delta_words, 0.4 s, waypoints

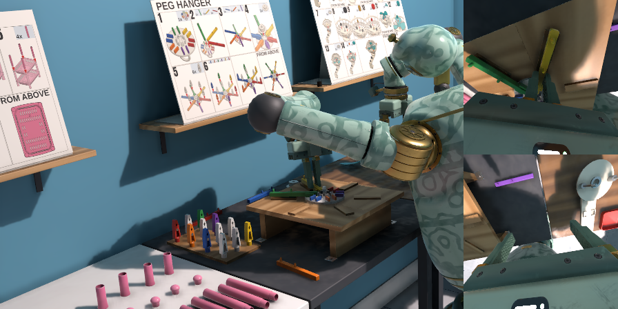R 443 421 1701, 0 100 1, 69 -1 72, 110. L 182 493 1569, 6 98 -19, 96 -1 28, 11. Base. Camera 610, -2 24 97, 100 9 0

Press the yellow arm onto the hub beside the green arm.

R right 0 L up 3 tipaway 0 close 11 B500500500
